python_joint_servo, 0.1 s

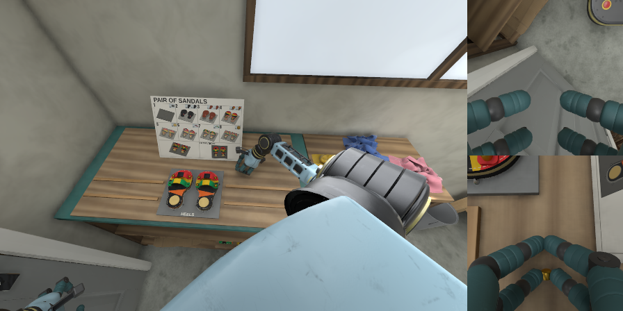R joints -13 33 9 95 57 -69 34, 416 -350 891, 32 35 -88, 73 -69 -1, 0, tips 18 -7 130, 19 6 131, -19 12 131, -19 -10 130. L joints -18 8 13 128 13 -101 -6, 343 315 962, 17 0 -98, -98 0 -17, 22, tips 19 19 109, 19 -19 109, -19 -19 109, -19 19 109. Torso joints 874. Base. Head -40 53. Camera 109 -48 1565, 46 -39 -80, -64 -77 0
right.servo_j([-0.232, 0.570, 0.149, 1.657, 0.999, -1.200, 0.588])
right.gripper.move(0.000)
right.move_thumb(0.018, -0.007, 0.130)
right.move_index(0.019, 0.006, 0.131)
right.move_middle(-0.019, 0.012, 0.131)
right.move_ring(-0.019, -0.010, 0.130)
left.servo_j([-0.319, 0.139, 0.226, 2.229, 0.230, -1.761, -0.097])
left.gripper.move(0.022)
left.move_thumb(0.019, 0.019, 0.109)
left.move_index(0.019, -0.019, 0.109)
left.move_middle(-0.019, -0.019, 0.109)
left.move_ring(-0.019, 0.019, 0.109)
torso.move(0.874)
base.move(0.000, 0.000, 0.000)
head.move(-0.697, 0.926)

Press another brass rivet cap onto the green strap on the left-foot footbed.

right.servo_j([-0.279, 0.538, 0.222, 1.629, 1.129, -1.144, 0.455])
right.move_thumb(0.018, -0.005, 0.129)
right.move_index(0.019, 0.002, 0.129)
right.move_middle(-0.019, 0.007, 0.129)
right.move_ring(-0.019, -0.006, 0.129)
left.gripper.move(0.021)
left.move_middle(-0.019, -0.018, 0.109)
left.move_ring(-0.019, 0.018, 0.108)
head.move(-0.695, 0.926)
